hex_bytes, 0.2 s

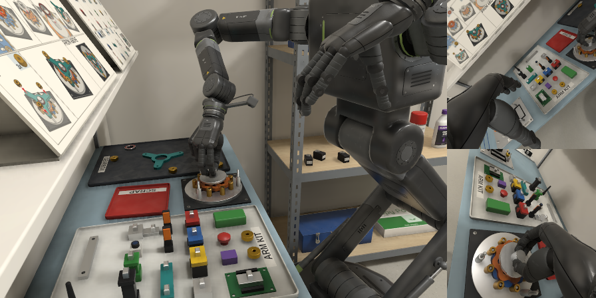R -45 391 814, 1 100 -4, -39 -3 -92, 11, tips 16 35 122, 23 61 124, 6 62 124, -10 43 56, -22 42 51. L 172 133 488, 1 100 0, 100 -1 -3, 96, tips 15 12 123, 21 -106 124, 4 -106 125, -13 -107 122, -28 -104 102. Base. Camera 1185, -2 38 93, 100 4 0

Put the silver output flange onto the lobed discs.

7FC800815812803647FFF8008008008008008008008008008008008008008008008027FC800800800800000800800800800800800800800800800800800800800800800800800
